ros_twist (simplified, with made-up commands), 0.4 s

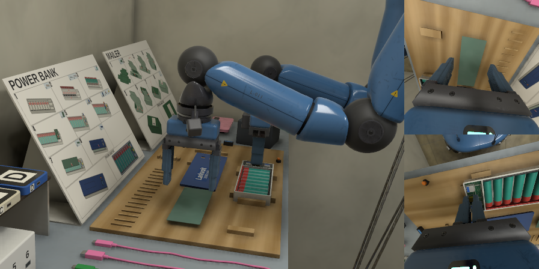R 395 -99 44, -1 0 -100, 1 100 0, 10. L 511 206 84, 0 0 -100, 100 0 0, 79. Base. Camera 359 1089 435, 14 -95 -28, -98 -17 7

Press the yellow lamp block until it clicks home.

right_twist: {linear: {x: -0.003, y: 0.007, z: 0.002}, angular: {x: 0.00, y: 0.00, z: 0.00}}
right_gripper: {position: 0.025}
left_twist: {linear: {x: 0.000, y: 0.000, z: 0.000}, angular: {x: 0.00, y: 0.00, z: 0.00}}
left_gripper: {position: 0.079}
cmd_vel: {linear: {x: 0.000, y: 0.000}, angular: {z: 0.000}}
